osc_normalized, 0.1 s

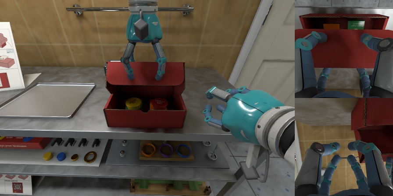R 395 -152 887, 93 8 -37, 21 70 68, 24, tips 0 -19 123, 19 0 123, 0 19 123, -18 0 123. L 482 15 929, 2 -1 -100, -71 71 -2, 80, tips 0 47 123, 48 0 123, 0 -46 123, -48 0 123. Base. Head 1 34. Camera 165 2 1055, 82 2 -57, 2 -100 0

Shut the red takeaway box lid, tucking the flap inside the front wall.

[0.000, 0.000, 0.000, 0.000, 0.000, 0.000, 0.61, 0.000, 0.000, 0.000, 0.000, 0.000, 0.000, 0.000, 0.000, 0.000, 0.000, 0.000, 0.000, 0.003, -0.001, -0.061, -0.001, -0.056, 0.009, -0.26, 0.000, 0.000, 0.000, 0.000, 0.000, 0.000, 0.000, 0.000, 0.000, 0.000, 0.000, 0.000, 0.000, 0.000, 0.000, 0.000, 0.000]
